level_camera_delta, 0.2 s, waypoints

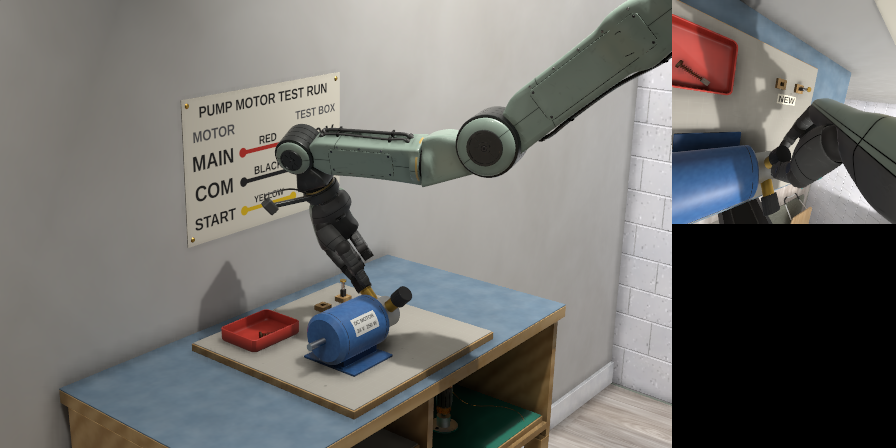R 44 630 1642, 53 71 -46, 1 54 84, 12, tips 18 35 149, 21 77 149, 8 54 83, -13 49 75. Base. Camera 751, 0 30 95, 100 0 0

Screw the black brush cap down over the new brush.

R499499500500500500503t489500499i511502500m500500499r500500499 B500500500
